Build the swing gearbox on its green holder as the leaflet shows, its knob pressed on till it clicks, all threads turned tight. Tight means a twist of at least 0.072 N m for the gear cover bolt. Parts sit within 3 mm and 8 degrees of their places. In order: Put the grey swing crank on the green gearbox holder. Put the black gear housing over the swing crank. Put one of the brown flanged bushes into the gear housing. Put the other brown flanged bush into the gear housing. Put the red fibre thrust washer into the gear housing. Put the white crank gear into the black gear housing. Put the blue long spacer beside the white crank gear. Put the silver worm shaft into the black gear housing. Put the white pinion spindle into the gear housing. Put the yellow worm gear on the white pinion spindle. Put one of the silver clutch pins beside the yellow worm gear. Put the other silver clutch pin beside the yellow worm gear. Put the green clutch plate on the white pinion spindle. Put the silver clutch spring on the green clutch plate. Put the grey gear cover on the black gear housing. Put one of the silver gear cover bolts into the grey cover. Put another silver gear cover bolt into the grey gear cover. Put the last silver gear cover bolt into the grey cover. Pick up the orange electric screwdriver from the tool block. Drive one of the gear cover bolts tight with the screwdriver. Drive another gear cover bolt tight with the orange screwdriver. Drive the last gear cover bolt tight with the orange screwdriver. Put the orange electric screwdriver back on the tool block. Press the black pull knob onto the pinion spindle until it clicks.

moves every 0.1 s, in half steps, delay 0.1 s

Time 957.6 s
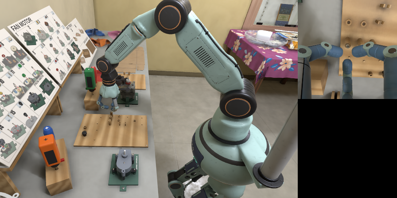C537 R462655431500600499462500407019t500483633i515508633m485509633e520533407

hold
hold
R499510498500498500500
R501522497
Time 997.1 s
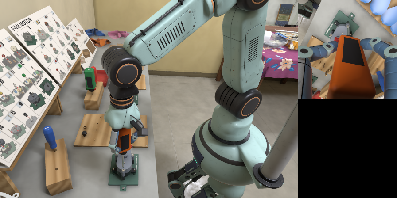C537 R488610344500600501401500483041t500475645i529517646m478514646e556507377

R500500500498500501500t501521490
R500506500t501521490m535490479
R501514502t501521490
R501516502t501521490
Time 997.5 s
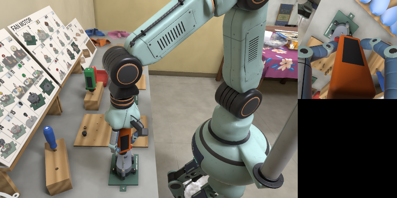C537 R488611344500600500401500483041t500475645i529517646m478514646e556507377

R500514500t501521491
R500510500t501520491
R500508500t501520491m534489480
R500508500t501520491
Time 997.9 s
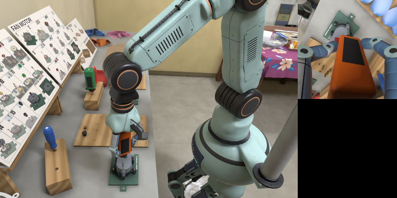C537 R488615344500600500401500483041t500475645i529517646m478515645e555508376

R501510502t501520491
R501510502t501520491
R501510502t502520491
Rt502520491
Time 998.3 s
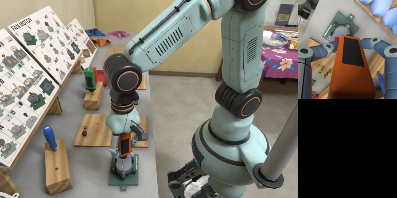C537 R488615344500600499401500483041t500475645i530517646m478515645e554508376

Rt502520491i461481477
Rt502520491
Rt502520491m533488480
Rt502520491
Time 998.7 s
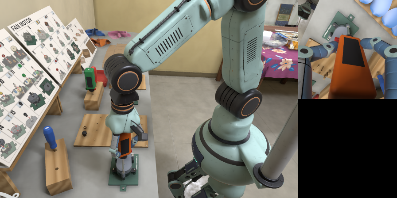C537 R488616344500600499401500483041t500475645i530517646m478515645e554508377

Rt502520491
Rt502520491
Rt502520491
Rt502520491
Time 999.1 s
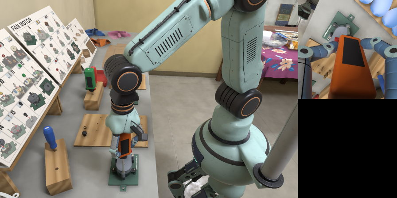C537 R488616344500600499401500483041t500475645i529517646m478515645e554508376

R501508502t502520491
Rt502520491
Rt502520491
Rt502520491i460481477
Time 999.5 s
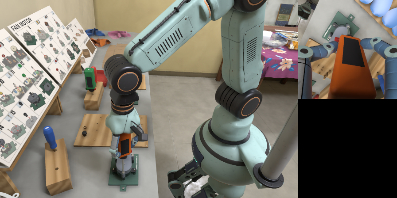C537 R488616344500600499401500483041t500475645i529517646m478515645e554508376

Rt502520491m533487480
Rt502520491
Rt502520491
Rt502520491
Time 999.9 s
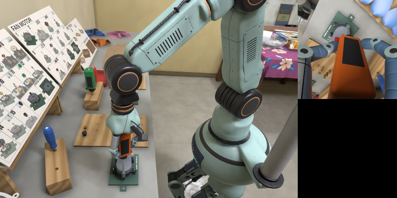C537 R488616344500600499401500483041t500475645i529517646m478515645e554508376

Rt502520491
Rt502520491i460482477
Rt502520491
R500508500t502520491
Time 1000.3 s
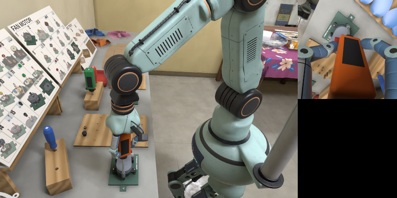C537 R488616344500600499401500483041t500475645i529518646m478515646e554508376

Rt502519491
Rt502519491
Rt502519491i461481477
Rt502519491
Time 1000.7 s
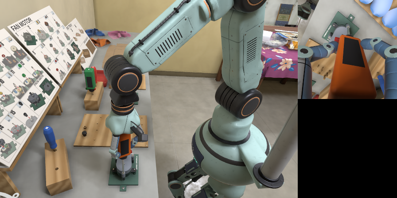C537 R488616344500600499401500483041t500476645i529518646m478515645e554508376

Rt502519491
Rt502519491
Rt502519491
Rt502519491
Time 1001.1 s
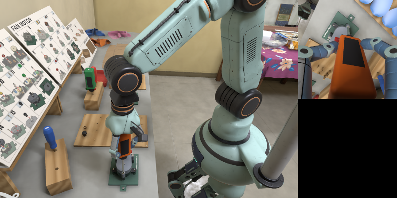C537 R488616344500600499401500483040t500476645i529518646m478515645e554508376

Rt502519491
R501508502t502519491
Rt502519491
Rt502519491
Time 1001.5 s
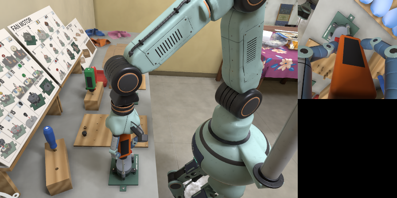C537 R488616344500600499401500483040t500476645i529518646m478515645e554508376

Rt502519491
Rt502519491
Rt502519491
Rt502519491
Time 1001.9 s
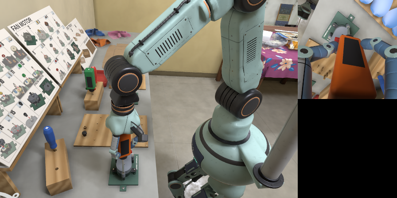C537 R488616344500600499401500483040t500476645i529518646m478515645e554508376

Rt502519491
Rt502519491
Rt502519491
R499508503t502519491i459483477
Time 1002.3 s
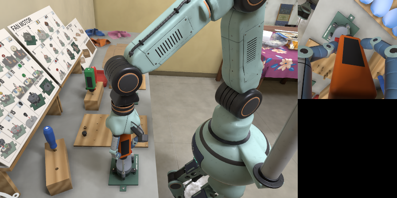C537 R488616344500600499401500483041t500476645i530517646m479515645e554508376

Rt502519491
Rt502519491
Rt502519491
Rt502519491m532485480
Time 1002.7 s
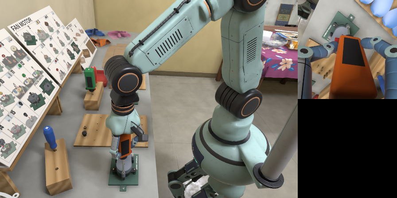C537 R488616344500600499401499483041t500476645i531517646m479516645e554508376

Rt502519491i458484477
Rt502519492
R498504501t502519492i457485477
R498500501t502519492
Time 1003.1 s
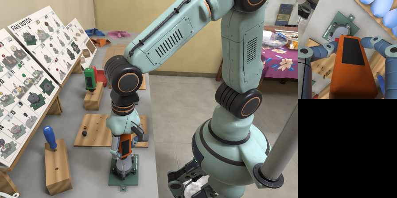C537 R488616344500600499402500482041t500476645i531516646m480516645e554508376

R498500501t502519491i457486477m531484480
Rt502519491m531483480
Rt502519491
Rt502519491i456487477m530483480
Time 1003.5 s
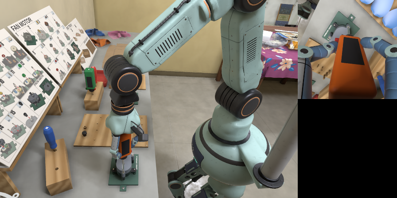C537 R488616344500600500402500482041t500475645i531516646m480516645e554508376

Rt502520491
R498502501501496502500t502519491i454489476m529481480
R498500501501484502500t502519491
R498498501502476499500t502519491i452492476m526479481
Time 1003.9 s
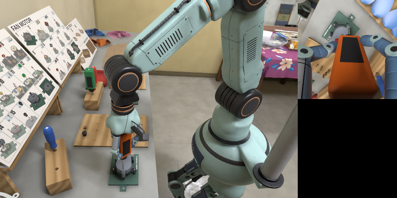C537 R488616344499600500403499477041t500475645i535513646m484518645e554508376

R498500501502472499500t502520491i451492476m526479481
R498500501501470502500t502520491m528480480
R500500500501470502500t502519491i455489476
R500502500500476500500t502519491i456486475
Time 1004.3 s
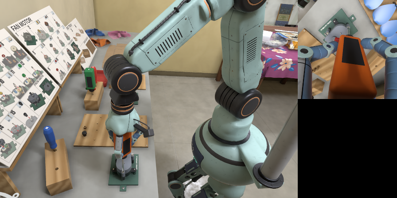C537 R488616344499600500409499457040t500475645i529518646m478514646e554508376

Rt502519491i457483474m534484478
R500500500502498499500t502519491i459481474m536486478
Rt502519491i461481476
R500502500500502500500t502519491i462481477m537487478
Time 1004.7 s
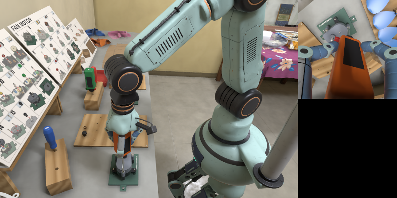C537 R488616344500600500415500447040t500475645i525521645m475512646e554508376

Rt502519491
Rt502519491m537488478
R500500500500496500500t502519491i462480477
R500500500500484500500t502519491i463480477m537489478
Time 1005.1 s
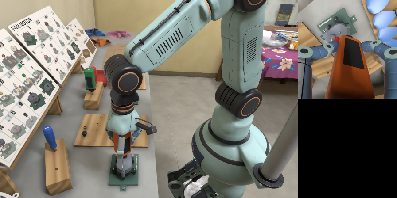C537 R488616344500600500415500447040t500475645i525520645m475512646e554508376

R500500500500482500500t502519491
R500500500500490500500t502519491i463479477m538489478
Rt502519491m538490478
Rt502519491i464479478
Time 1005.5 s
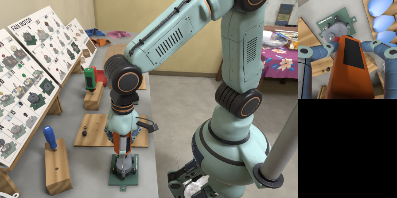C537 R488616344500600500421500439040t500475645i525520645m475512646e554508376

Rt502519491
R500498500500498500500t502519491m538490478
R500498500500494500500t501519491i464479478
R500494500500492500500t501519491m538490478
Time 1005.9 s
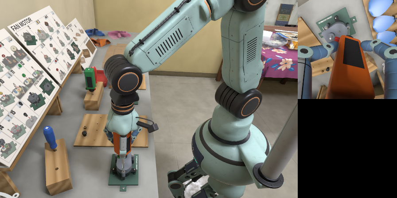C537 R488616344500600500421500439041t500475645i526519646m476513646e554508376

R500488500t501519491
R500486500t501519491m537490478
R500490500t501519491
Rt501519491
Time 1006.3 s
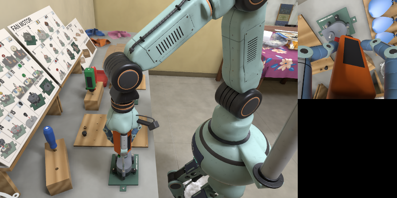C537 R488614344500600500423500436041t500475645i527519646m476514646e555508377

Rt501519491
Rt501519491i463479477m537490478
R493494499500502500500t501519491
R481484499500506500500t501519491
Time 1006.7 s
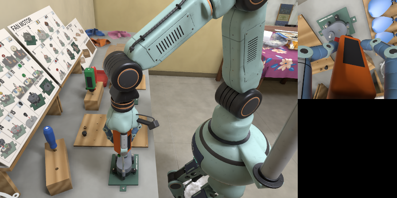C537 R488614344500600500423500436041t500475645i528518646m477514646e555508377

R459482500500512500500t501519491m536490479
R431490500500518500500t501519491
R413498501500522500500t501519491
R404500501501524502500t501519491
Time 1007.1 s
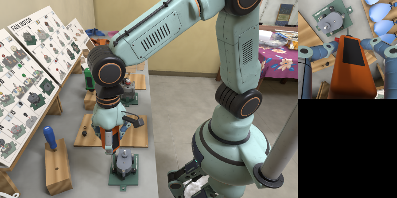C537 R476611344500600500417500445041t500475645i529518646m478515645e550510375

R402500502501526502500t501519491
R404498501501526502500t501519491
R403498499501524502500t501519491
R403500499501524502500t501519491
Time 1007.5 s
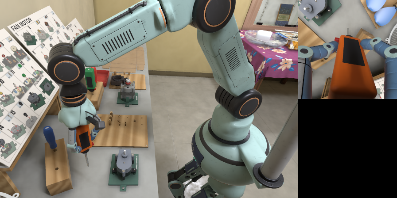C537 R452611344500600501407500464041t500475645i529518646m478515645e530523370

R408500499499524503500t501519491
R416500501499522503500t502519491
R430500502501518502500t502519491
R452504500501510502500t502519491
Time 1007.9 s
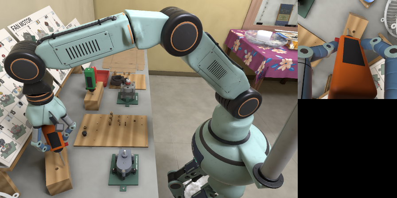C537 R435611344500600501402500479041t500475645i529518646m478515645e519534368

R474504499t502519491
R491502500t502519491
Rt502519491
R500498500t502519491i461481477
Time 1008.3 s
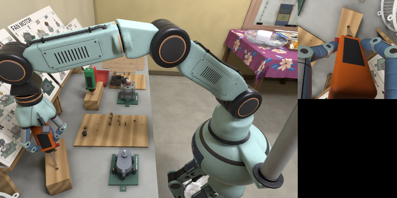C537 R430612344500600501402500481041t500475645i529518646m478515645e513542367

Rt502519491
Rt502519491
R500502500498502501500t502519491
R498512501498506501500t502519491
R499518503497508499500t502519491
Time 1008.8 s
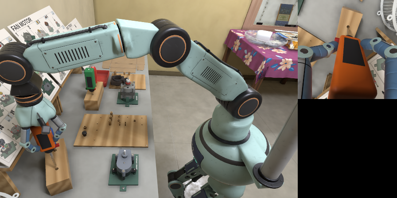C537 R430612344499600501402499482041t500476645i529518646m478515645e513542367

R498518501t502519491m535489480
R500516500t502519491
R500514500t502519491
R500508500t502519491
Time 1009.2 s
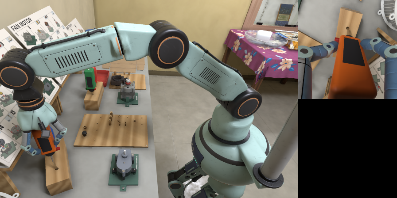C537 R429617344500600500401500485041t500476645i529518646m478515645e512543367

Rt502519491
Rt502519491
R502498499t502519491
Rt502519491
Rt502519491
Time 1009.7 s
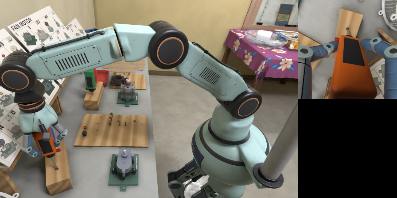C537 R430618344500600500401500485041t500475645i529518646m478515645e512543367

R500506500t502519491
R500524500t502519491
R500542500t502519491
R501550502t502519492
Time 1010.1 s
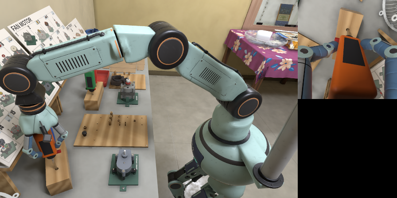C537 R430622344500600500401500485041t500476645i529518646m478515645e511544367

R501546502t502519492
R500532500t502519491
R500516500t502519491
R502504499t502519491
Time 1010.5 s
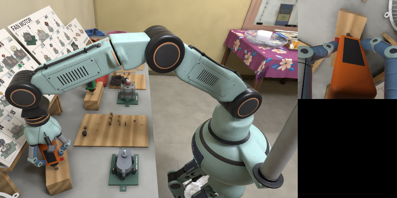C537 R429631344500600500401500485041t500475645i529518646m478515645e510546367

Rt502519491
R500498500t502519491
Rt502519491
R500500500t501511496i476489490m520492491
Rt500501500i497499500m502499500
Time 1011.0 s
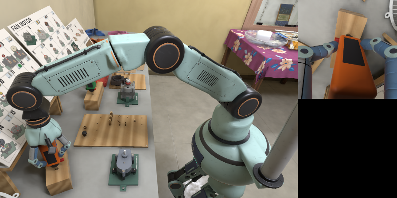C537 R429632344500600500401500485041t500475645i529518646m478515645e510546367

Rt500498500i501501500m499501500
Rt500496500i503502500m497502500
Rt500489500i507504500m492505500
Rt500488501i507503500m490505501
Ri504501500
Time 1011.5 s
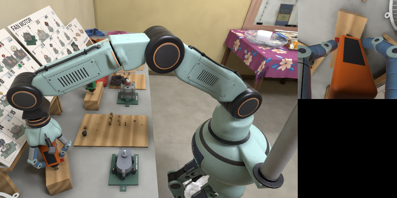C537 R430632344500600500401499485055t500467646i534521647m472518646e510546367

Ri498498500m496501500
Rt500499500
hold
hold
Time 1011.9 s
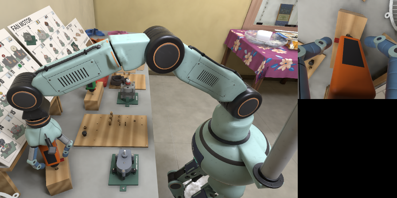C537 R430632344500600500401499485063t500461647i535520647m466520646e510546367

hold
R500494500
R500486500
R500470500
R500448500
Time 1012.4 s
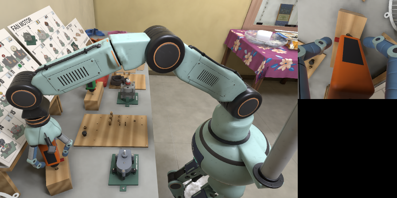C537 R430630344500600500401499485062t500461646i534520647m466520646e511546367

R500430500
R500418500
R500420500
R500440500
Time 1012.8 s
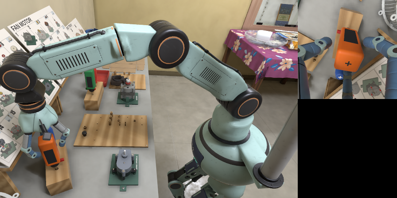C537 R430616344499600499401499485062t500461646i534520647m466520646e513542367

R500464500
hold
hold
R498500501
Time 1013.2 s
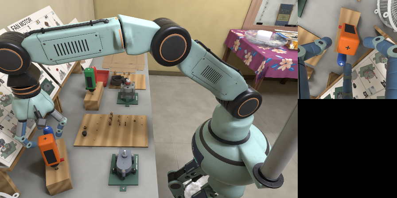C537 R430607344499600500401499485062t500461646i534520647m466520646e513541368

hold
R500500500
R502496508500498500500t500510500i491494500m509495500
R504486523500494500500t500512500i490494500m510494500
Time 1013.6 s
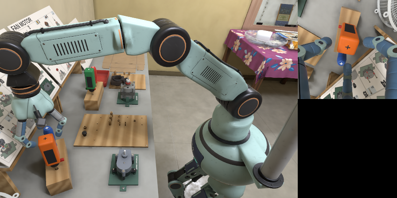C537 R430607344500600500401500485062t500461646i534520647m466520646e513542368

R507484549500488500500t500512500i489494500m510494500
R510490579500482500500t500502499i497498499m502499499
R515498600500480500500t500508497i489494496m510494496
R516500606500480500500t500504500i496498500m503498500
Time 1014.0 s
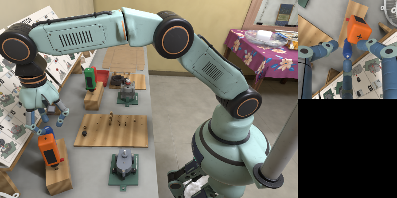C537 R431604355500600499403499476038t500473646i524514647m476514646e516537373

R515500604502480499500t500502501
R515500604502478499500t500498501i500500501
R516502606500478500500t500509497i488493495m511493496
R516512603500478500500t500502499i497498499m502499499
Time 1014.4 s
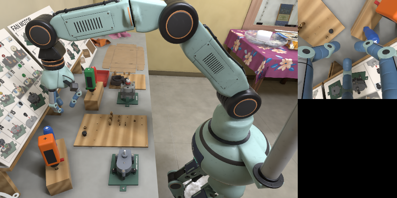C537 R435604381500600499409499459030t500476646i519511646m479512646e521529386

R512534583503480501500t500508498i491495496m509495496
R506570552502480499500t500495502i507504503m495503503
R503596521502478499500
R501606506502478499500
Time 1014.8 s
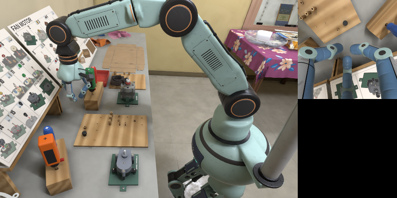C537 R437616396500600499417500445020t500480645i514509645m484509645e519531390

R500604500501478502500
R500606500501478502500
R502602499500480500500
R502600499500482500500
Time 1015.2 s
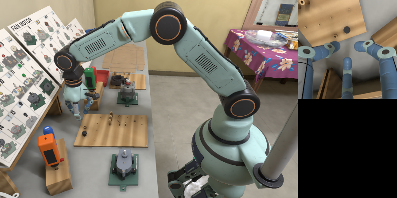C537 R437639397500600500427500431030t500477646i519511647m480511647e513539391

R500584500501486502500
R500562500
R500534500
R502514499
